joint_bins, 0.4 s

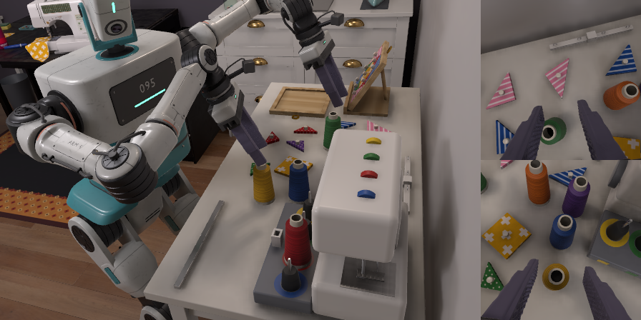R joints 89 6 -73 111 -109 98 69, 395 87 149, 36 22 -90, 53 -85 0, 61. L joints 139 71 -122 118 -91 82 56, 469 362 181, 41 9 -91, 21 -98 0, 46. Torso joints 273. Base. Camera 900 -585 703, -53 63 -56, 80 59 -11

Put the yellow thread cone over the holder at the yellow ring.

126 126 125 128 126 126 129 122 128 128 128 128 128 128 128 92 128 128 128 128
